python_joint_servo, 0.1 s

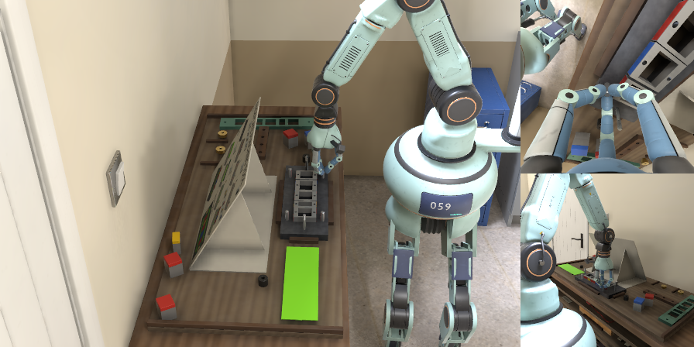R joints 80 19 132 15 29 -3, 48 -357 65, 0 -1 -100, 0 -100 1, 5, tips 0 -11 146, 9 5 146, -9 5 146. Torso joints 287. Base. Camera 1689 -372 1165, -82 -8 -56, -8 100 -3
arm.servo_j([1.398, 0.323, 2.300, 0.265, 0.501, -0.060])
arm.gripper.move(0.005)
arm.move_thumb(0.000, -0.011, 0.146)
arm.move_index(0.009, 0.005, 0.146)
arm.move_middle(-0.009, 0.005, 0.146)
torso.move(0.287)
base.move(0.000, 0.000, 0.000)

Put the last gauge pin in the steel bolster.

arm.servo_j([1.398, 0.325, 2.299, 0.265, 0.500, -0.060])
arm.gripper.move(0.000)
arm.move_thumb(0.000, -0.008, 0.145)
arm.move_index(0.006, 0.003, 0.144)
arm.move_middle(-0.006, 0.004, 0.145)
